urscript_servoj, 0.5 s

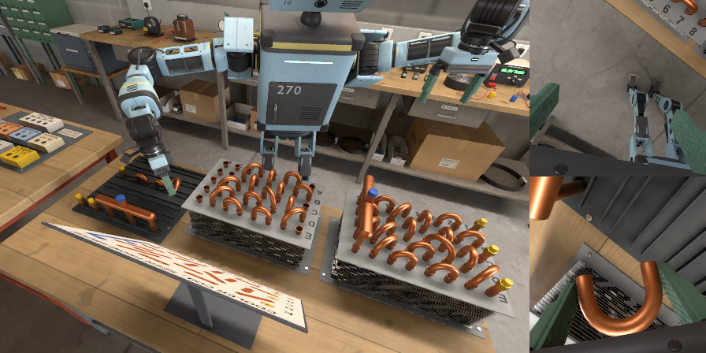R joints 71 83 -69 101 -87 58 -104, 439 -471 118, 24 23 -94, -85 -42 -32, 78. L joints 142 60 -95 104 114 -110 48, 409 332 440, 0 0 -100, 0 -100 0, 110. Torso joints 473. Base. Camera 1027 -200 705, -74 6 -67, 4 100 5
servoj([1.2372, 1.4539, -1.2066, 1.7575, -1.5242, 1.0203, -1.8108]) # right
rq_move(74) # right
servoj([2.4816, 1.0429, -1.6572, 1.8203, 1.9875, -1.9164, 0.8378]) # left
rq_move(0) # left
set_torso([0.473])
set_base([0.000, 0.000, 0.0000])

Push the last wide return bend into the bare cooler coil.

servoj([1.3317, 1.4179, -1.2767, 1.6423, -1.2125, 1.0533, -1.7372]) # right
rq_move(97) # right
set_base([0.000, 0.000, -0.0001])
